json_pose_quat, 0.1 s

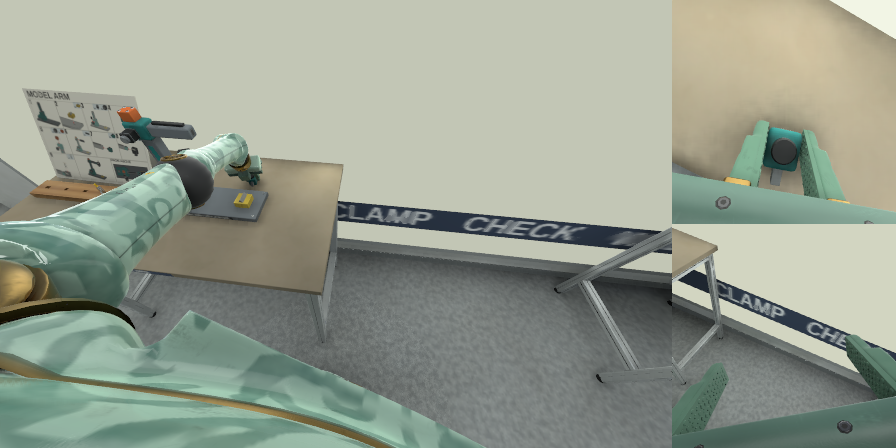R 290 -471 353, 77 40 -50, 61 -69 38, 110. L 625 557 20, 38 22 -90, 50 -87 0, 29. Base. Head 21 52. Camera 125 27 580, 57 22 -79, 36 -93 0
{"right": {"position": [0.290, -0.471, 0.353], "rotation": [0.006, -0.771, -0.393, -0.501], "gripper": 0.110}, "left": {"position": [0.625, 0.557, 0.020], "rotation": [0.058, -0.941, -0.251, -0.219], "gripper": 0.029}, "base": [0.000, 0.000, 0.000], "head": [0.367, 0.909]}

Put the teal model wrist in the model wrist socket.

{"left": {"gripper": 0.025}}
